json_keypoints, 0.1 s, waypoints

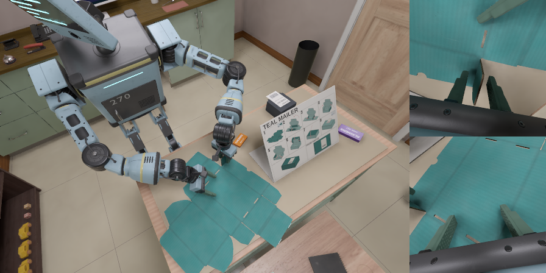R 589 137 26, 36 56 -75, 84 -55 0, 80. L 511 253 54, -1 2 -100, -95 -32 0, 35. Base. Camera 948 -18 917, -56 24 -79, 50 86 -10
{"right": {"points": [546.2, 70.7, 116.1, 547.5, 164.7, 26.2, 631.4, 110.0, 26.1]}, "left": {"points": [512.1, 250.7, 173.5, 485.1, 243.9, 53.6, 537.3, 261.3, 53.5]}, "base": [0.0, 0.0, 0.000]}

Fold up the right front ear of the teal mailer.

{"right": {"points": [546.3, 67.3, 127.9, 544.8, 160.4, 37.1, 629.1, 105.6, 35.2]}, "left": {"points": [513.1, 250.5, 165.4, 504.3, 249.3, 45.3, 523.3, 255.7, 45.5]}, "base": [0.3, 0.0, 0.000]}
